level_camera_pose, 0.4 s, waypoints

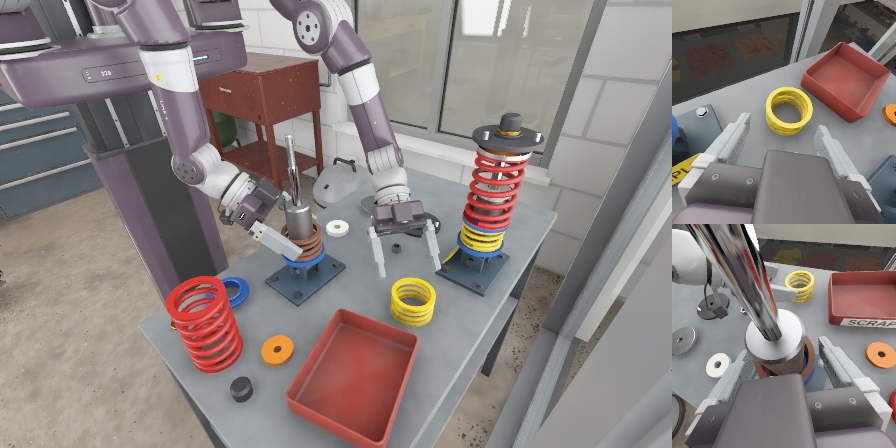R -82 373 501, 77 62 -15, -19 0 -98, 94. L 115 423 452, 12 62 -78, -99 1 -15, 92. Base. Camera 479, -2 57 82, 100 4 0
R479593375577562485481500402094 L529606363512562422401501485092 B500500500

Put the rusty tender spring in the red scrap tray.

R480594375577562485481500402094 L531611350523562425404501472092
